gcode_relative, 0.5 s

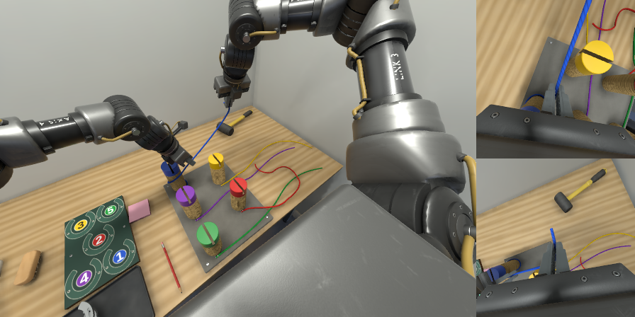R 612 -318 1116, 42 -5 -91, -11 -99 0, 4. L 557 -109 959, 8 -40 -91, -98 -20 0, 5. Base. Camera 117 -43 1428, 56 -36 -74, -54 -84 0

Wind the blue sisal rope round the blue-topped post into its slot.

T1 G91 G1 X40.4 Y21.9 Z-5.6 A0.1 B-2.7 C3.1 S0.0
T2 G91 G1 X-14.1 Y11.0 Z10.7 A0.4 B0.5 C14.6 S5.5
